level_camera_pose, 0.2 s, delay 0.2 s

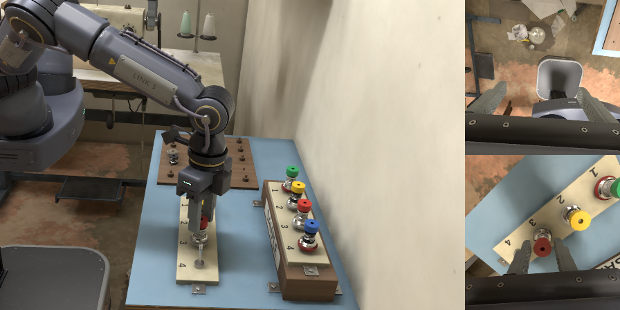R -2 533 760, 0 100 0, 51 0 86, 36. L -201 327 1464, 0 100 0, 9 0 -100, 110. Base. Camera 1451, 5 46 89, 99 -11 0
R499633440500600500551500586036 L450582616500600500509500400110 B500500500

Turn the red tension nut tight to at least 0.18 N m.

R500633440500600500585500552020
